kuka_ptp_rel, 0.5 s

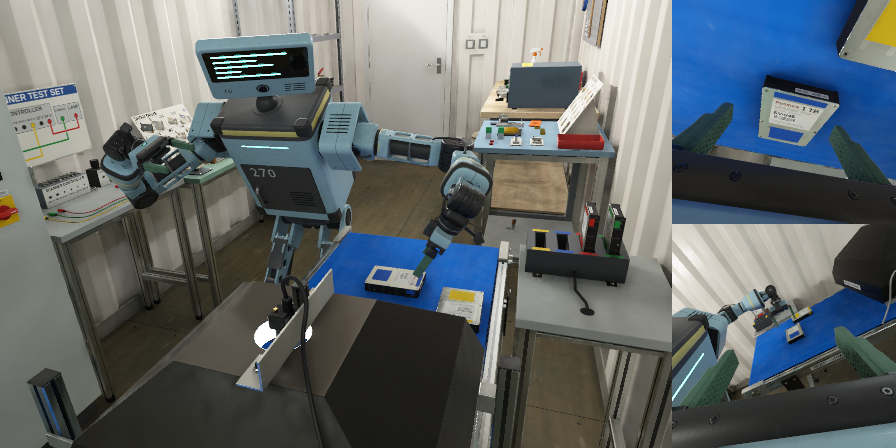R joints 70 44 -14 121 -60 65 -15, 429 -129 348, 2 99 -12, 96 -6 -28, 110. L joints -18 80 43 90 -68 91 82, 352 550 75, -2 -49 -87, 100 -1 -2, 110. Torso joints 377. Base. Camera 1454 764 667, -85 -35 -39, -36 93 -6

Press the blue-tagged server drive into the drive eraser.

L: PTP_REL {A1 0.17, A2 3.26, A3 -4.77, A4 -1.61, A5 7.18, A6 -3.73, A7 -1.74}
